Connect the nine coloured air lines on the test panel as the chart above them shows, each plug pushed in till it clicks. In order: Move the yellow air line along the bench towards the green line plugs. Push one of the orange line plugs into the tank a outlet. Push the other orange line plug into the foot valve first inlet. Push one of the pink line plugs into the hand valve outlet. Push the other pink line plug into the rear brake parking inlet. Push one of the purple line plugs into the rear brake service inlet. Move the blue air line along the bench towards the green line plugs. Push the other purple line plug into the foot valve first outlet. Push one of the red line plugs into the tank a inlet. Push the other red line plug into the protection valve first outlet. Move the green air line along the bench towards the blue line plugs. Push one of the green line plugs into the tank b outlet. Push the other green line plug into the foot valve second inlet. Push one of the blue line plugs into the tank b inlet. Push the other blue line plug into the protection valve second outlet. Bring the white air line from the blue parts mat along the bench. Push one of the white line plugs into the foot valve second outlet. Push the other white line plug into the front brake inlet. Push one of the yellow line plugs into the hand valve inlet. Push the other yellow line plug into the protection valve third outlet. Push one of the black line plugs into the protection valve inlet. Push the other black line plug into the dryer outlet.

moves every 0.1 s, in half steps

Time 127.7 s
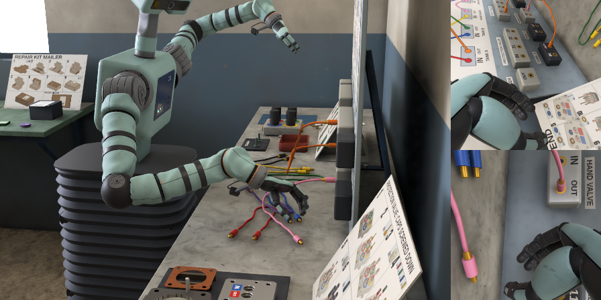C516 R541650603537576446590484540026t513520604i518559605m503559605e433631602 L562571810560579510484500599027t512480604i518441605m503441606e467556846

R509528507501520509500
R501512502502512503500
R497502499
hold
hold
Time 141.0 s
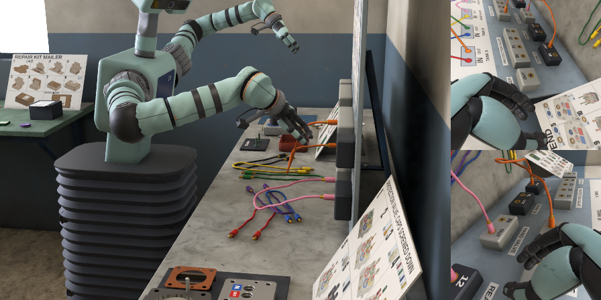C516 R544597603562575478532501595027t513520605i518559606m504559606e441581584 L562571810560579510484500599027t512480604i518441605m503441606e467556846

R442416481503516505500
R434432463502516503500
R434450455502512503500e428406520
R445466458502510503500e437364547
R455472459502510503500e452374556
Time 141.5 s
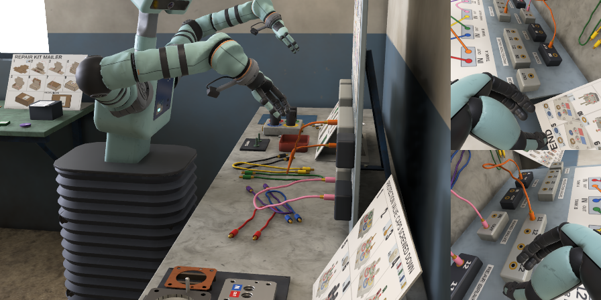C516 R530581596557578473543500590027t513520605i518559606m504559606e424552589 L562571810561579510484500599027t512480604i518441605m503441606e467556846

R453464456501512502500e461434537
R451456457501512502500e464482514
R460460468e476500503
R475472482e489506497
R489484493e498506497
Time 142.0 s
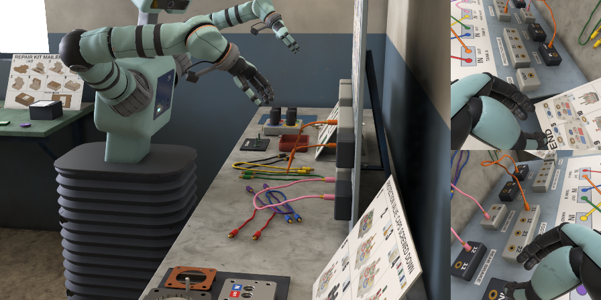C516 R518571585553579469551500586027t513520605i518559606m504559606e415543594 L562571810561579510484500599027t512480604i518441605m503441606e467556846

hold
R498496501
hold
hold
B500498500
